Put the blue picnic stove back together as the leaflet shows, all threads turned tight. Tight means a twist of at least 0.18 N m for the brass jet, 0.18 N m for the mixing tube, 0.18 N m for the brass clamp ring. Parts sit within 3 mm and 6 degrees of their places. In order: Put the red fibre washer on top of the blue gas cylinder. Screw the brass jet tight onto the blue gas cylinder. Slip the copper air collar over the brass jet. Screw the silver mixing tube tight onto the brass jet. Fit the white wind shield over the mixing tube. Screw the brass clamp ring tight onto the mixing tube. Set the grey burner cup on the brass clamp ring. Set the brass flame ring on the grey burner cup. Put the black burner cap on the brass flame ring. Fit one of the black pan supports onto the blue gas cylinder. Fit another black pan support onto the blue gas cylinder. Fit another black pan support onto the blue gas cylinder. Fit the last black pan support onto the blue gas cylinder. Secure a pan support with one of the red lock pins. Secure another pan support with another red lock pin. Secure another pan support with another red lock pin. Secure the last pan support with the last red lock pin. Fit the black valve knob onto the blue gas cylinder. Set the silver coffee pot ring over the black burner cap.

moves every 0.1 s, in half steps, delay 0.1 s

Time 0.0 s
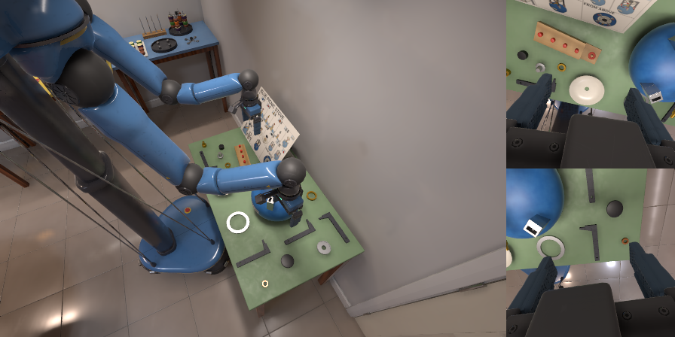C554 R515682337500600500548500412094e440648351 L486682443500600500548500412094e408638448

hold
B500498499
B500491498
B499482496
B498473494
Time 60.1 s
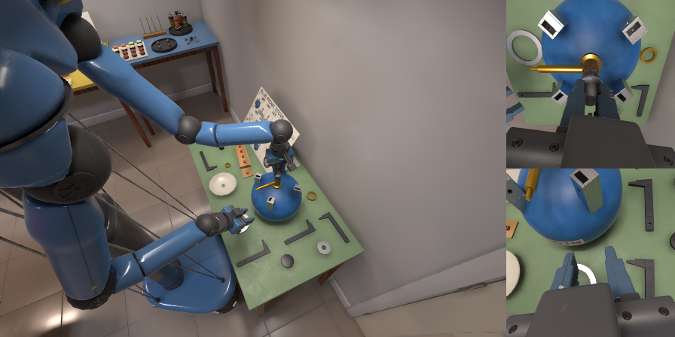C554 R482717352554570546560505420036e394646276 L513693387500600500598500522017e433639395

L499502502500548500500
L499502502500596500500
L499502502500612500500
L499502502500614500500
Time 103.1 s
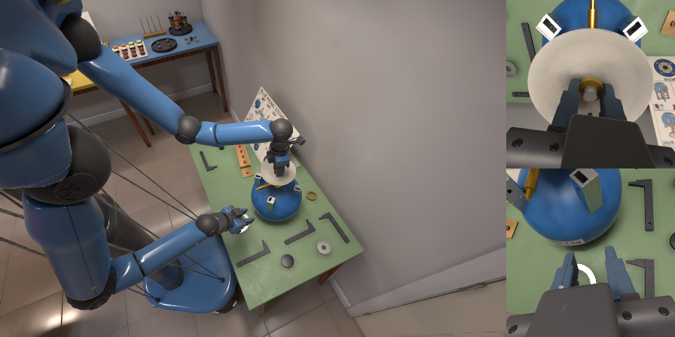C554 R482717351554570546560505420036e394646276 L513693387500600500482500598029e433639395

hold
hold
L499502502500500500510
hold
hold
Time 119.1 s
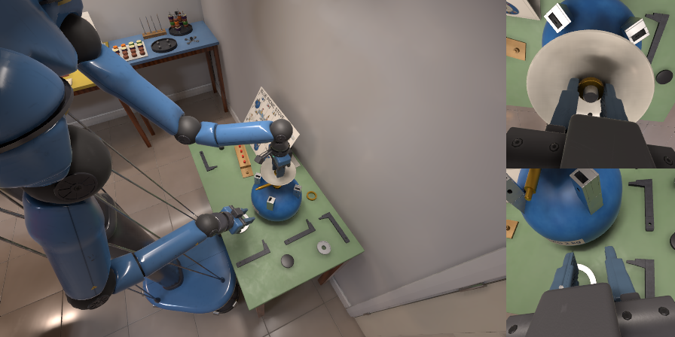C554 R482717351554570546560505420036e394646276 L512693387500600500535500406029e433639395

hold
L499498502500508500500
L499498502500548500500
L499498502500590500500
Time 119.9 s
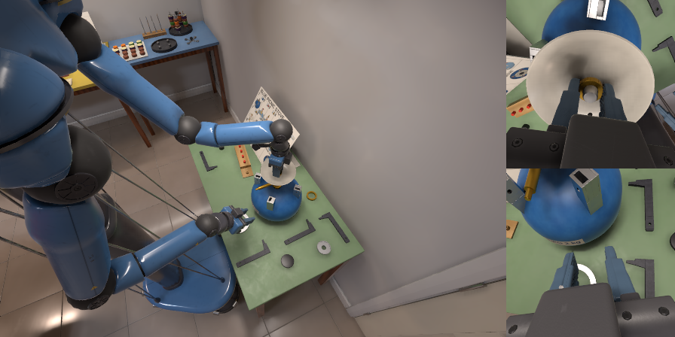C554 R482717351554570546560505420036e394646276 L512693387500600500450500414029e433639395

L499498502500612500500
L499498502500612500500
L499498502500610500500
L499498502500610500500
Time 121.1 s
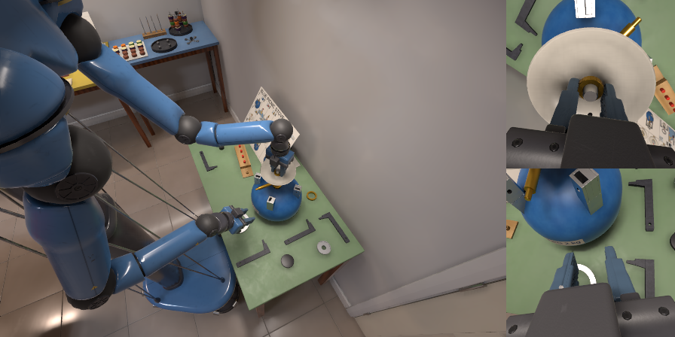C554 R483717351554570546560505421036e394646276 L513693387500600500420500560031e433639395

R551522467483504508500 L498498499500522500507
R567530457478506512500
R575532449475508516500
R576532441475508516537
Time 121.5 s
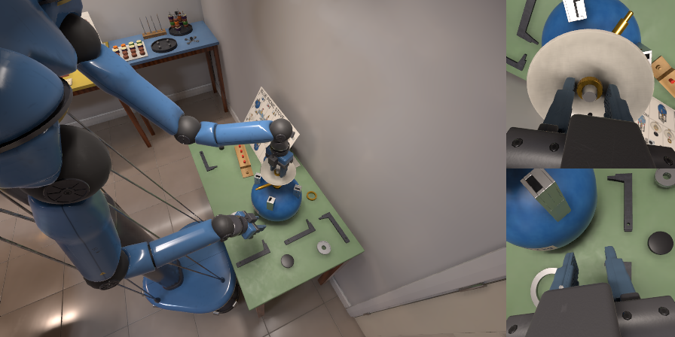C554 R495723343550579534558499418036e397650287 L512693387501600500429500570038e433639395

R572530431476506518500 L500502500
R565528425480506519500
R556524421484506520500
R549522416488504519500 L500496500
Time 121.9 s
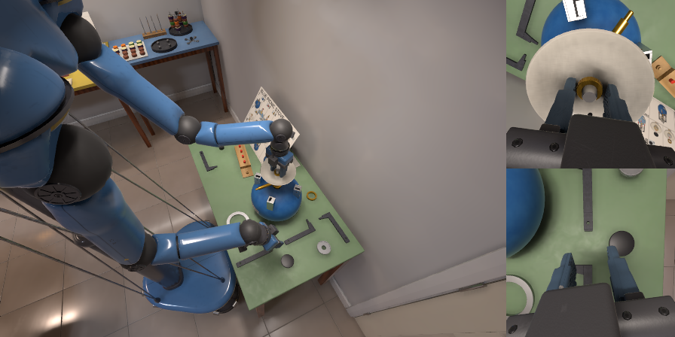C554 R511730328540590519555494416049e411654298 L513693387500600500429500570038e433639395

R542520412493502519500 L500482500
R537516409497500518500 L498466499
R533514408497498516500 L493456502500498500500
R533514409499498512500 L482454503501492498500
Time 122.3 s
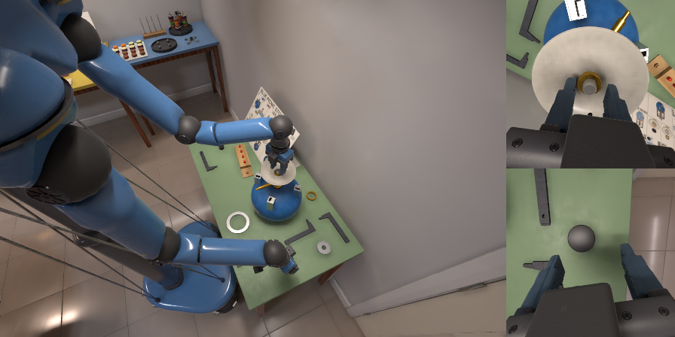C554 R520734309527595515555498416073e426655302 L512688387501600500428500570038e433639395

R533514414500500506500 L457462512500478492500
R533514422 L433476522500466487500
R527510443 L418496532499456483500
R520504466 L414514538497450480500
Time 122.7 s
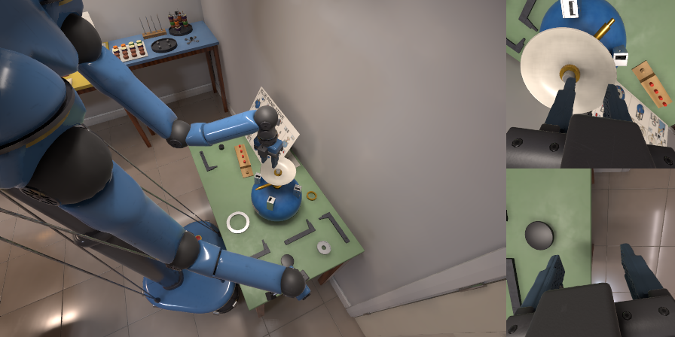C554 R528737290522596516555501417073e440654298 L502681391508600501416507554038e423645397

R511502484 L419530541495448482500
L426538541492448483500
L431546543490448485500
L435552544490452485500
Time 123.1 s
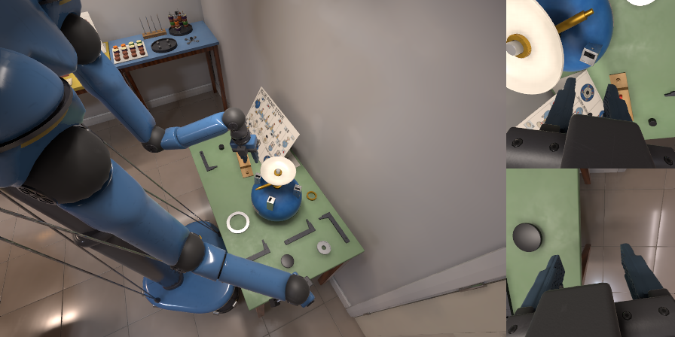C554 R530738287523596515555500417073e444653297 L484688400522598502404521517038e398654400

L438554542493462488500
L445550538494474492500
L458538529497486497500
L472524519
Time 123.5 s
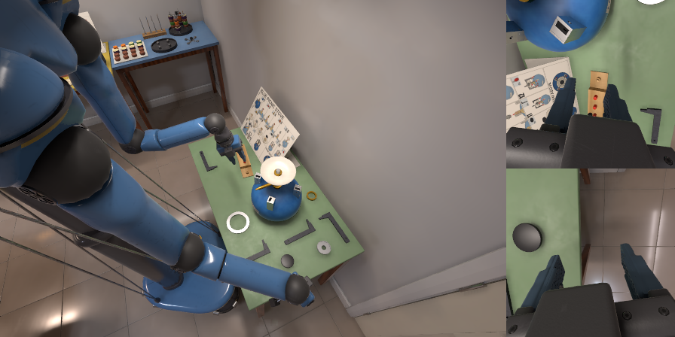C554 R530738287523596515555500417073e444653297 L471699408529596503405529490038e377655400

R500500500 L487510509500500500500
hold
hold
L500500500
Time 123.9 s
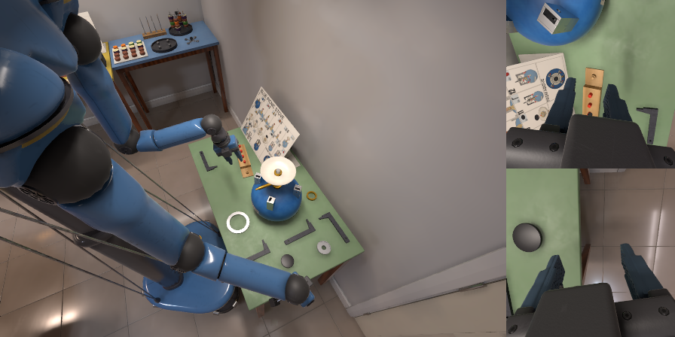C554 R530738287523596515555500417073e444653297 L469701410529596503405530490038e372655400

hold
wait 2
R498498499
hold
hold
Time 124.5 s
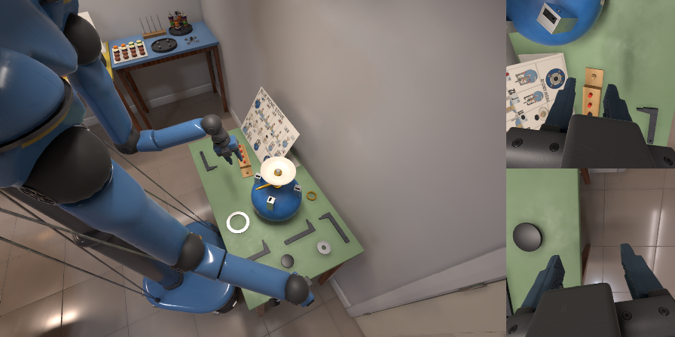C554 R530738287523596515555500417073e444653297 L469702410529596503405529490038e372655400

R500500500
hold
B501498504
B504493516
B508486533
B512480549
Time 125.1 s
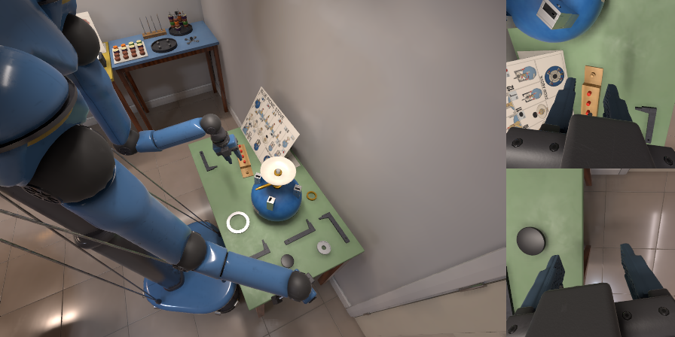C554 R533737291522596516558500419073e446653297 L468701412529595504405530487038e372655399

B515477559
B516475563
B516475563
B515477558
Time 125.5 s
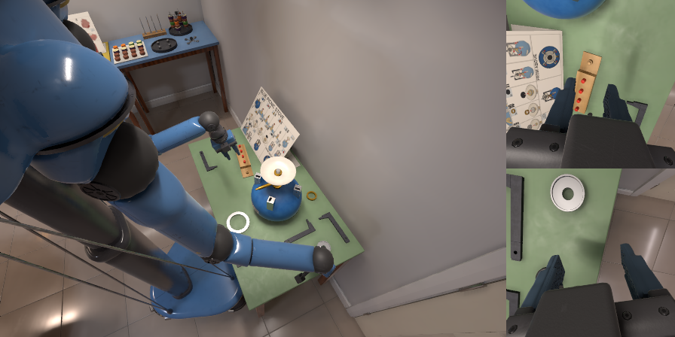C554 R551738312519596520572500430073e463653302 L465702419528596509409529470038e373655390

B512482548
B507487533
B503494516
hold
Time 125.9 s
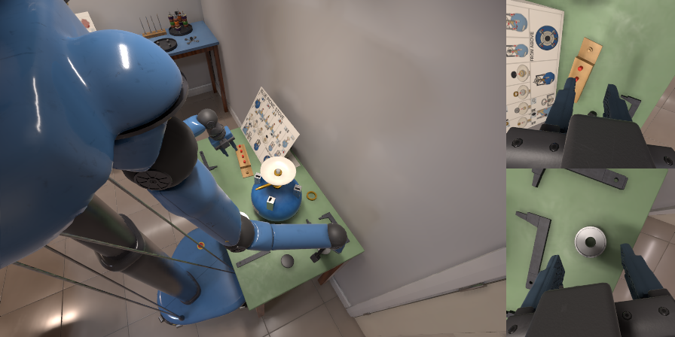C554 R561738330516596522580500440073e477653309 L462702424526596513414529458038e375655382

hold
hold
hold
hold
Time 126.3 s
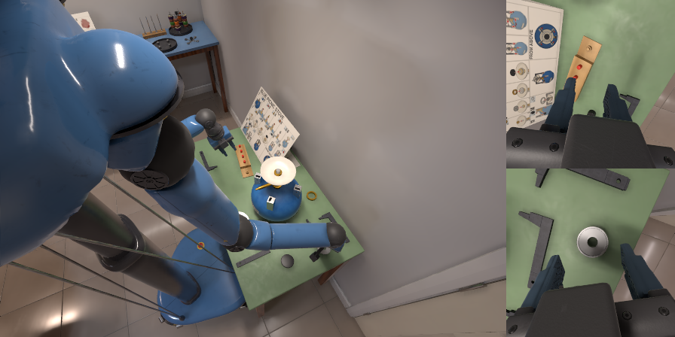C554 R560737330516596522580500440073e477653309 L461701424527596513414530458038e374655382

R502514501499504502500
R502526501499510502500
R500536500500516500500
R500542500500522500500
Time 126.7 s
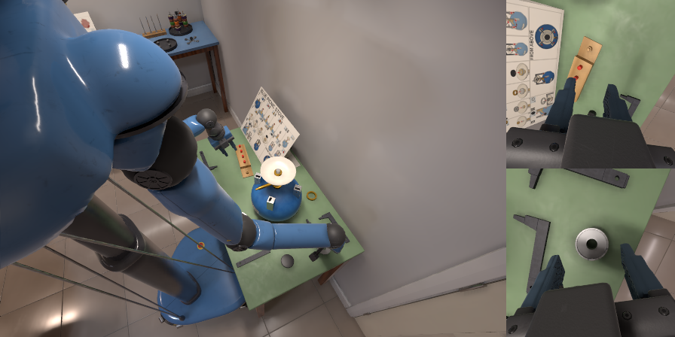C554 R561742330516596521577501436073e478652309 L462702424527596513414529458038e374655382

R502536501501520498500
R504524501501512498500
R502512501
hold
